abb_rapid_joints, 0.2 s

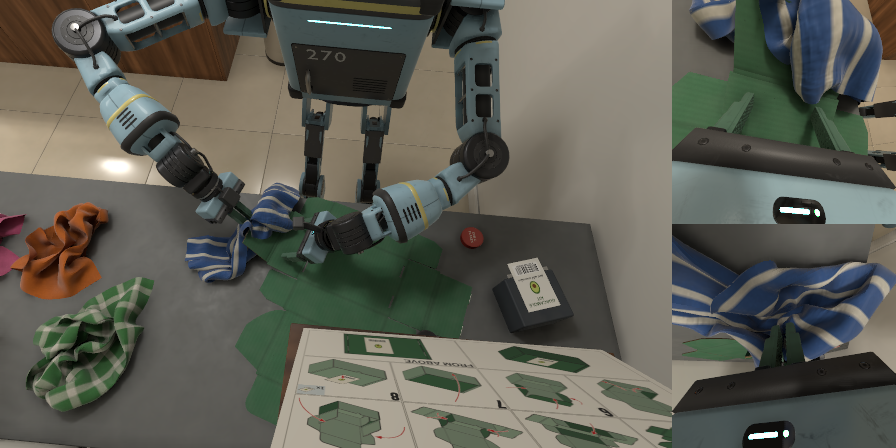R joints 106 60 -110 110 -75 34 -37, 467 -192 67, 18 61 -77, -96 29 1, 8. L joints 86 13 -86 73 104 -55 -58, 487 -86 30, -17 -65 -74, -97 25 1, 80. Torso joints 465. Base. Camera 858 29 896, -44 -2 -90, -10 99 3
T_ROB_R: MoveAbsJ [105.7,59.9,-110.4,110.1,-75.3,33.9,-37.1], vmax, fine, tool0;
T_ROB_R: g_MoveTo 7.7;
T_ROB_L: MoveAbsJ [86.1,13.1,-86.1,72.6,104.4,-55.1,-58.0], vmax, fine, tool0;
T_ROB_L: g_MoveTo 80.4;
Set_torso [465.1];
Set_base [0.0,0.0,0.0];

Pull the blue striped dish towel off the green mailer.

T_ROB_R: MoveAbsJ [106.5,59.8,-110.2,110.5,-75.0,34.7,-36.4], vmax, fine, tool0;
T_ROB_R: g_MoveTo 8.8;
T_ROB_L: MoveAbsJ [87.4,17.7,-85.9,74.4,107.2,-57.1,-60.6], vmax, fine, tool0;
Set_torso [466.8];
Set_base [0.0,0.1,0.0];
